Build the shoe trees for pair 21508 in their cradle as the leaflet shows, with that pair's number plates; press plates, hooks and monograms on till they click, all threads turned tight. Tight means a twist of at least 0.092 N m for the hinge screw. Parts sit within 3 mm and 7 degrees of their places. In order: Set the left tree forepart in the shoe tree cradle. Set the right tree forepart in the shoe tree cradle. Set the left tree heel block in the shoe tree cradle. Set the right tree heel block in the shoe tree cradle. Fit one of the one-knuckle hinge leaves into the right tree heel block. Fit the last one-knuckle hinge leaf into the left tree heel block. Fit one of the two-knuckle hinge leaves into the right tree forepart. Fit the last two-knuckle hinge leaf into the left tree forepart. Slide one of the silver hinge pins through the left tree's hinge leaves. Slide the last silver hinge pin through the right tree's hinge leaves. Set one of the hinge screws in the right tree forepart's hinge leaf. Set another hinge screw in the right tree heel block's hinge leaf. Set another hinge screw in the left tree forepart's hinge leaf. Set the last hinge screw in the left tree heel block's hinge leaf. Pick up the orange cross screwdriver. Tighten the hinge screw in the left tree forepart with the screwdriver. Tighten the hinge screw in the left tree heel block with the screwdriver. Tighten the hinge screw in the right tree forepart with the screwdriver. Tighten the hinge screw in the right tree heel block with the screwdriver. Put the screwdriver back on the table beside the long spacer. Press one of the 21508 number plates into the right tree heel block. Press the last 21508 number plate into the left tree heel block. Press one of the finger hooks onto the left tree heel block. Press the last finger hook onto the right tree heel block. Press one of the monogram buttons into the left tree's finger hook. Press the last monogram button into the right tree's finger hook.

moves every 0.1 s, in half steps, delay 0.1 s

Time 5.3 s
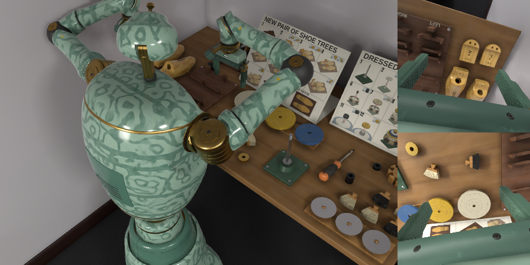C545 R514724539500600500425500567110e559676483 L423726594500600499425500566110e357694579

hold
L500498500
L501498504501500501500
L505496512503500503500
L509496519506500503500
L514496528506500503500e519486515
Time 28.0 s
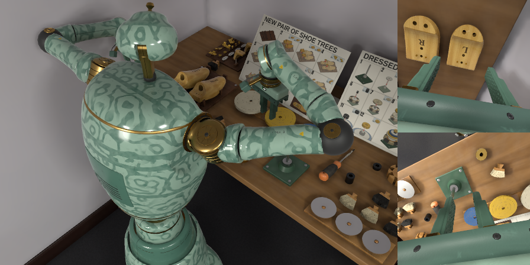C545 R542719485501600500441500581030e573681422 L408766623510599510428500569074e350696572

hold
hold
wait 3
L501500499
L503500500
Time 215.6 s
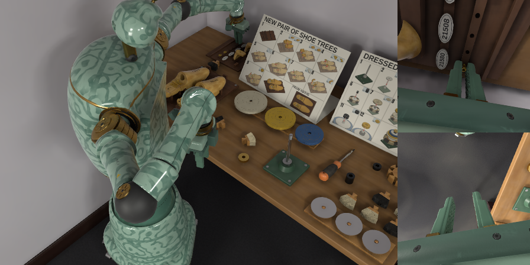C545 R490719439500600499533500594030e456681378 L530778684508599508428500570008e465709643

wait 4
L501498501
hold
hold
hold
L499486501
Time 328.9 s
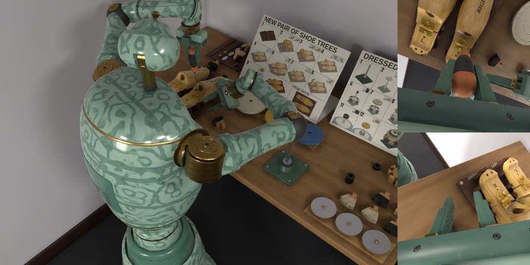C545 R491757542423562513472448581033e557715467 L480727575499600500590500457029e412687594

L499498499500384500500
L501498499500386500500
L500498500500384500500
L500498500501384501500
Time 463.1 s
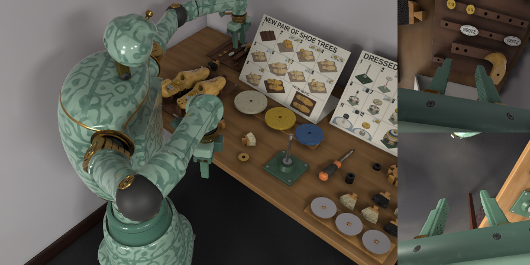C545 R495719434499600500519500598053e462663367 L529762654500600500569500572040e463704621

B521528500
B517523500
B513518500
B509511500
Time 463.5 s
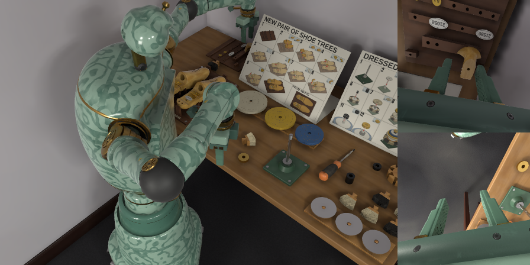C545 R505719444499600500519500598053e472663378 L539762664500600500569500572040e473704632

hold
hold
hold
hold
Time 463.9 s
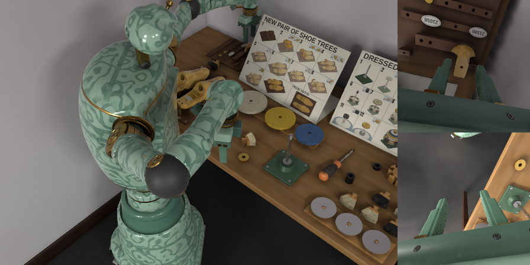C545 R506719445500600500519500598053e475663380 L541762665500600500569500572040e476704634

hold
hold
hold
L503516494505498506500
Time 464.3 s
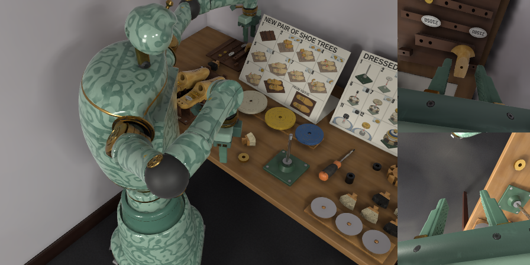C545 R507719445500600500519500598053e475663380 L541762665500600500569500572040e476704634

L508536490509498510500
L508546490508498509500
L500542497
L497526500
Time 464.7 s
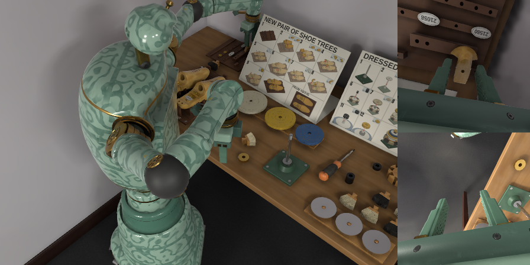C545 R507719445499600500519500598053e475663380 L542769664494600505568500573040e479706633

hold
hold
L500498500500500500474
hold
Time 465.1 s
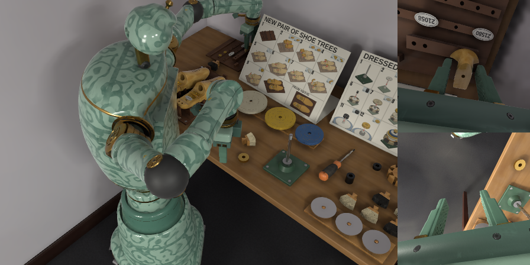C545 R506719445500600500519500598053e475663380 L542771664494600505568500573037e479706633

hold
hold
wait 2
L499484499
L500468497
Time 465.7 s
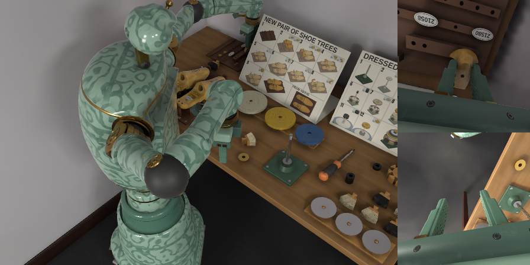C545 R506719445500600500519500598053e475663380 L542771664494600505568500573024e479706633

L499460499
L500462500
L500476500
hold
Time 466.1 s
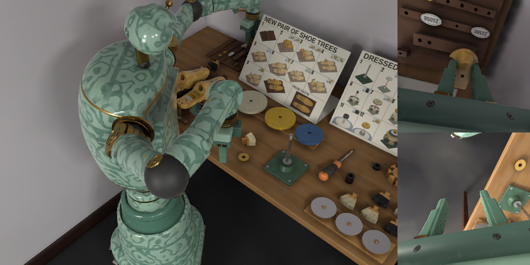C545 R506719445500600500519500598053e475663380 L542764664495600505568500573024e478705633

hold
hold
B498499500
B490495500
B479489500
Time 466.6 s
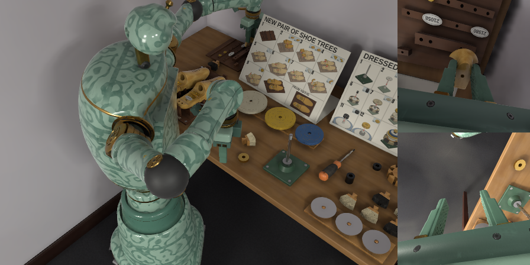C545 R506719445499600500519500598053e475663380 L542764664494600505568500573024e478705633

B468484500
B458479500
B451475500
B448473500
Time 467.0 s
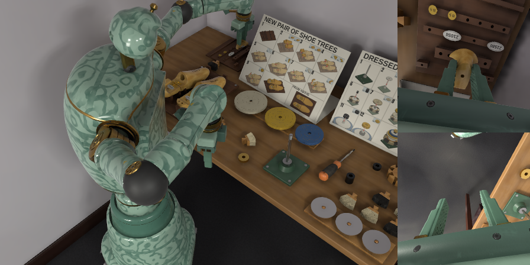C545 R493719440499600500519500598053e461663375 L528764659494600505568500573024e465705628

B445472500
B446473500
B449475500
B455477500
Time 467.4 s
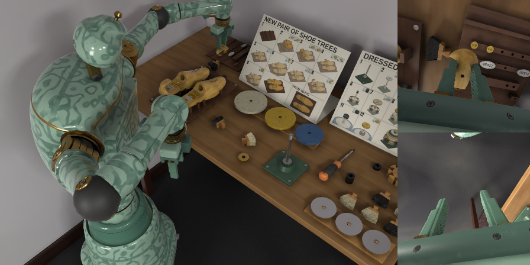C545 R469719432500600500519500598053e438663367 L505763650494600505568500573024e441705620

B465482500
B474487500
B485493500
hold
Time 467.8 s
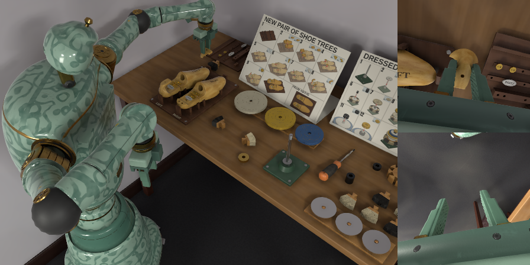C545 R453719425500600500519500598053e421663361 L488763644495600505568500573024e425705614

hold
hold
hold
hold
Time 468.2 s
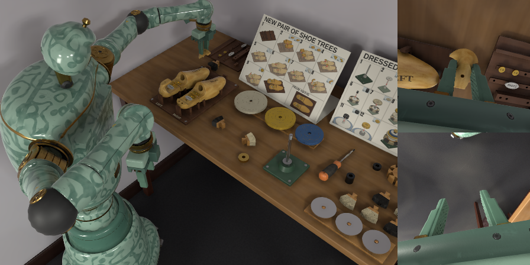C545 R452719425499600500519500598053e420663360 L487764644494600505568500573024e424705613

hold
hold
L493480471500484500500
L486458440499468499500
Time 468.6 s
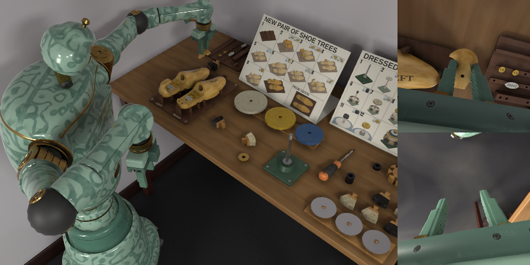C545 R452719425500600500519500598053e420663360 L487764644494600505568500573024e424705613

L478446420499456499500
L477444410497450500500
L476450403497448500500
L475458398496444498500
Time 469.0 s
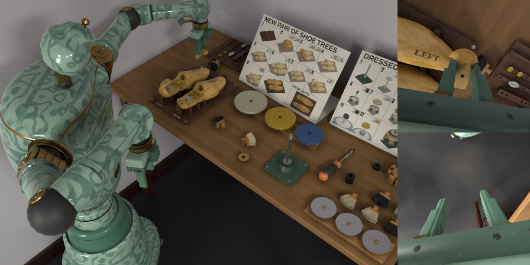C545 R452719425500600500519500598053e420663360 L484754629495600504545499589024e415701616

L474470394496442498500
L474478391496440498500
L474488391497440500500
L474496391497440500500
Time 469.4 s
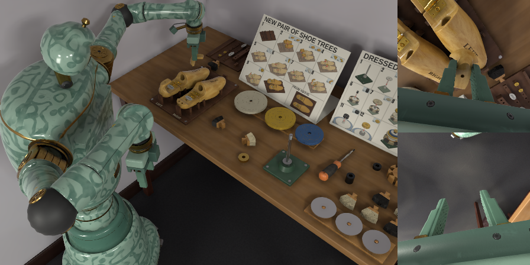C545 R452719425499600500519500598053e420663360 L479747607497600501505499600024e410698617

L474504388499440499500
L473512390499440499500
L474520394499442499500
L475526395499444499500
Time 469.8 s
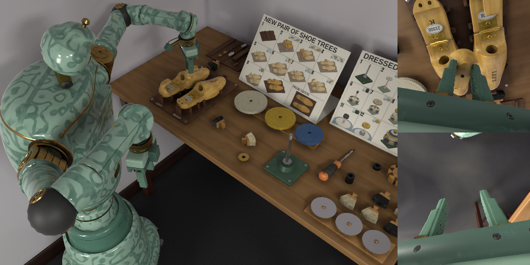C545 R452719425499600500519500598053e420663360 L473748584498600501462499593024e410698616

L480526410499452499500
L483520431499462499500
L489510461499478499500
hold
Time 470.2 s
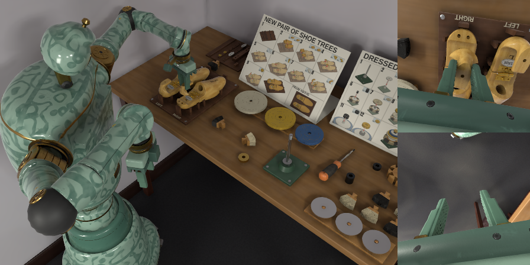C545 R452719425499600500519500598053e420663360 L469753566499600500433499574024e417702615

hold
L500500500
hold
L497502497499498501500
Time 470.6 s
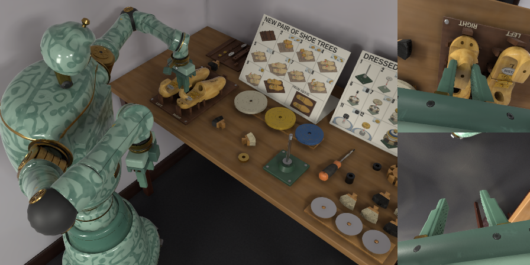C545 R452719425500600500519500598053e420663360 L469754564500600500430500572024e418702615

L493504495
L492506494
L492506494500498500500
L492506494
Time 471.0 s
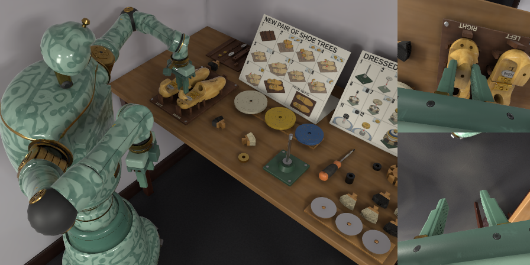C545 R452719425500600500519500598053e420663360 L468755563499600499430500571024e418702615

L492508494
L493506495
L496504496
L499504499499498501500
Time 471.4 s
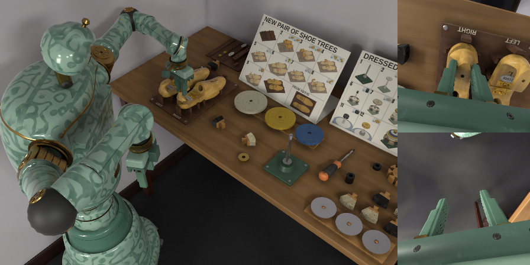C545 R452719425500600500519500598053e420663360 L466756562499600499429500570024e418702615

L500506500
L500510500500500500500
L499510499
L499510499
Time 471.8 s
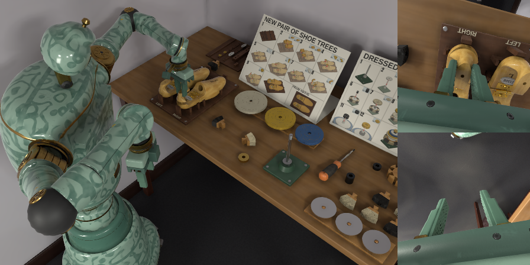C545 R452719425500600500519500598053e420663360 L466758562499600499429500570024e418703615

L499510501
L499510501
L500506500
L500502500
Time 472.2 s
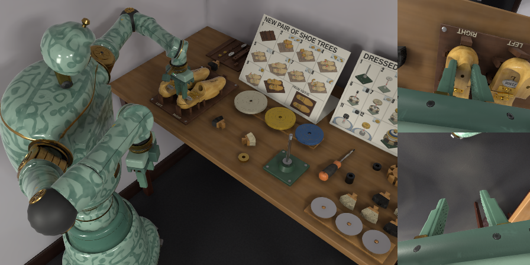C545 R452719425500600500519500598053e420663360 L466760562499600499429500570024e418703615

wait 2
L500504500
L500508500
L500514500
L500518500
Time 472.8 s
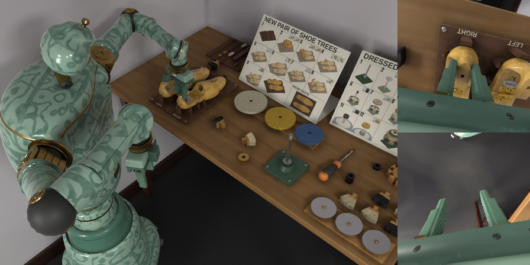C545 R452719425500600500519500598053e420663360 L466760562499600499429500570024e418703615

L499520501
hold
hold
hold
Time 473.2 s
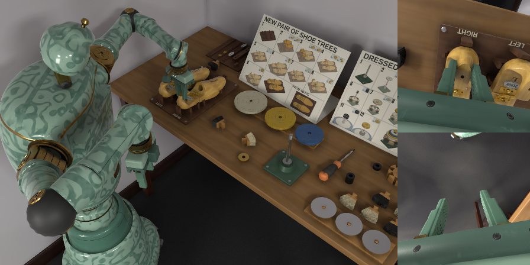C545 R451719425500600500519500598053e420663360 L466761562499600500429500570024e418703615

L500510500
L500506500
L500502500
L499498499500500500513
L499498499
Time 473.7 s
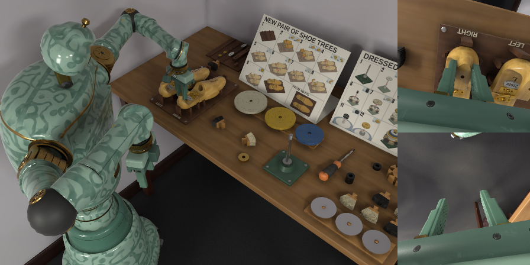C545 R452719425500600500519500598053e420663360 L466761562499600500429499570024e418703615

hold
hold
L500496500
L501478501
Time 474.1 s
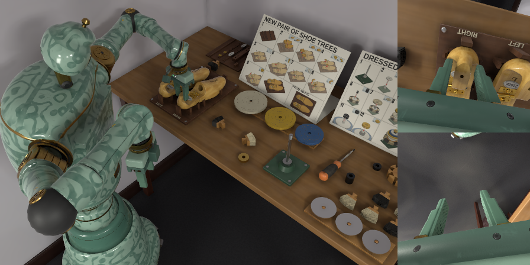C545 R452719425500600500519500598053e420663360 L466761562499600500429499570037e418703615

L501462504499502499500
L503464519499510499500
L508478536500520500497
L516490559500532500500
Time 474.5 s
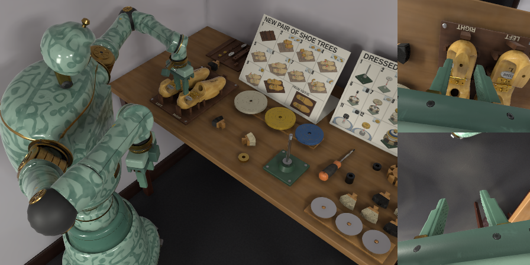C545 R452719425500600500519500598053e420663360 L467755564499600499432500574034e417702615

L520498579500544500500
L523502593501552499500
L525504599501554499497e471492504
L526504600501556499500e480500505
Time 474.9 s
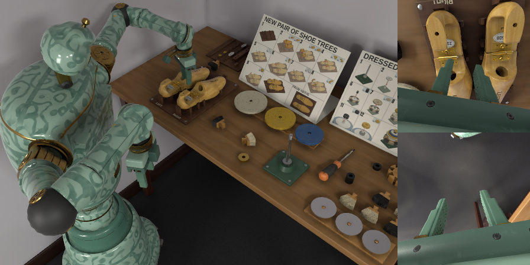C545 R452719425500600500519500598053e420663360 L471754581499600499460501592031e410698617

L526506600501556499500
L528504602501558499500
L525508602501558499496
L526514600503556497500
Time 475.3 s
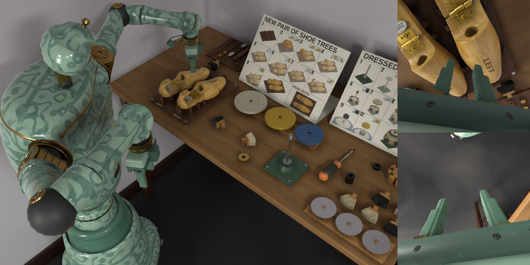C545 R452719425500600500519500598053e420663360 L477755602499600498500502600027e407698617

L526520600503554497500
L525526596501554499500
L525530596501554499497
L525534590501552499500
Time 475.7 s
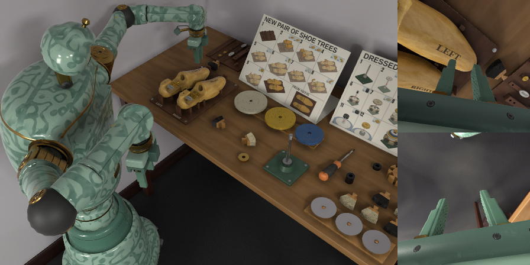C545 R452719425500600500519500598053e420663360 L483760623499600498539502592024e411700616

L523534585503548497500
L517532566503538497500
L513530547503528497500
L509534524503516500500
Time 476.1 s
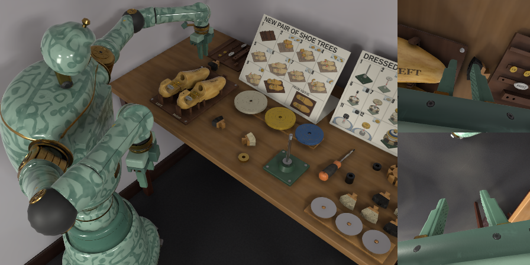C545 R452719425500600500519500598053e420663360 L487767639499600498565502576024e419704615

L504538510503506500500
L501528501
L500510500501500499500
hold
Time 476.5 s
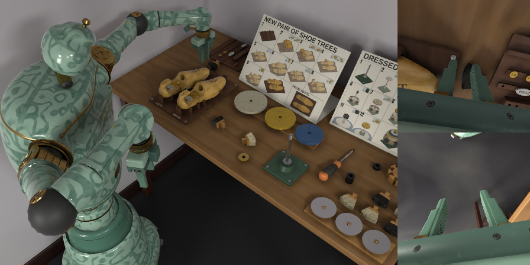C545 R452719425500600500519500598053e420663360 L488773642499600499569501572024e423706613

hold
hold
L500498500 B503505500
B509512500
B516521500
